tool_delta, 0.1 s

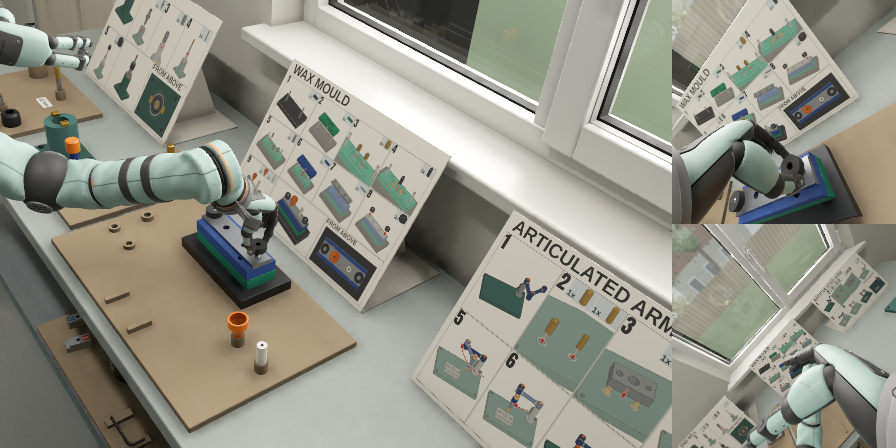R -303 326 782, -8 17 98, 92 40 1, 81, tips 13 -10 103, 18 89 104, 3 90 105. L -60 717 918, 0 100 0, -56 0 -83, 14, tips 13 -20 104, 13 -56 105, 6 -38 53. Camera 827, 5 59 81, 100 -9 0

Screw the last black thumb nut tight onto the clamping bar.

R500500500500500500500 L501500502500500500486t501486497i501513496m500500500
